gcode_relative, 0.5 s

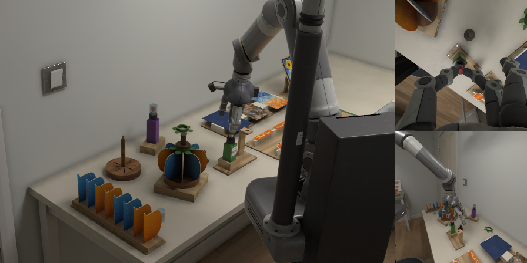R 548 78 166, 7 6 -100, 97 -25 5, 8, tips 0 -17 175, 30 95 176, 0 14 178, -30 95 176. Base. Camera -1093 693 1050, 85 -26 -46, -26 -96 5

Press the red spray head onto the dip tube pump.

G91 G1 X-0.1 Y0.2 Z-3.8 A0.0 B0.0 C0.0 S0.0
